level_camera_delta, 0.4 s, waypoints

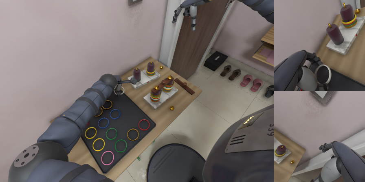R 225 321 630, 0 100 0, -65 0 76, 96, tips 15 -12 123, 24 105 124, 6 106 125, -10 40 66, -22 39 60. L -120 570 413, 0 100 1, 9 1 -100, 53, tips 15 -10 125, 24 -78 125, 6 -79 126, -10 -41 61, -22 -40 55. Base. Camera 645, -3 82 57, 100 3 0

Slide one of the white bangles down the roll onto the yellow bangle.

R500501501500500500500t500500500i500500500m499500500r500500500l501500500 L552433546499500499485t500494499i500503500m500503500r500499498l500499498 B500500500
